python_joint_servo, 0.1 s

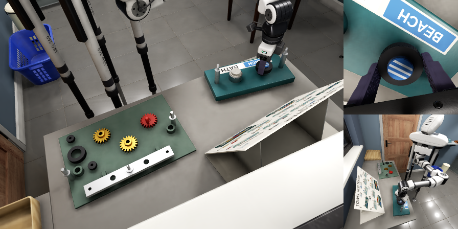R joints -54 94 90 101 87 90 143, 749 30 883, 0 0 -100, 17 99 0, 60. Torso joints 604. Camera 770 -746 1580, -31 51 -80, 91 39 -10
arm.servo_j([-0.944, 1.633, 1.567, 1.769, 1.510, 1.562, 2.490])
arm.gripper.move(0.060)
torso.move(0.604)

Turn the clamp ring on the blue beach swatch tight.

arm.servo_j([-0.940, 1.627, 1.578, 1.769, 1.517, 1.558, 2.501])
arm.gripper.move(0.054)
